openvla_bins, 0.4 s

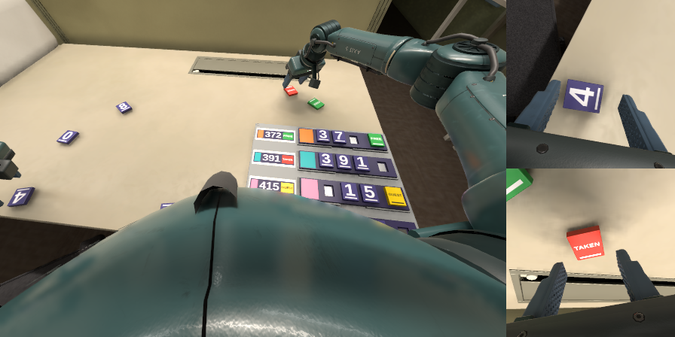R 151 -323 676, -18 10 98, -93 32 -20, 58. L -607 47 439, -46 52 72, -13 -84 52, 68. Base. Head -8 58. Camera 449, 0 -53 -85

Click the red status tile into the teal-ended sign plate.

127 130 135 128 129 130 134 128 128 128 128 128 128 157 128 128 128 128 128
